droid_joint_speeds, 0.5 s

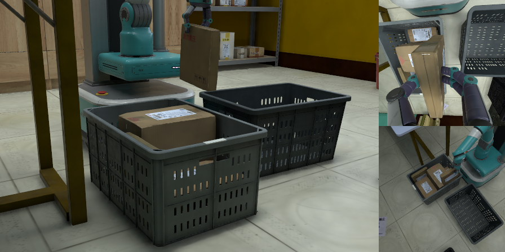R joints -10 17 101 -25 75 -97, 418 50 497, -1 -7 -100, 2 100 -7, 30, tips 0 -41 121, 10 4 119, -10 4 119. Torso joints 28. Camera 1524 -701 557, -81 52 -28, 54 84 1

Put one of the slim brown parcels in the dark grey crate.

[-0.56, 0.32, -0.46, -0.06, 0.22, 0.48, 0.86, 0.000, 0.000, 0.000, 0.000, 0.000, 0.000, 0.000, 0.000, 0.000, 0.000]
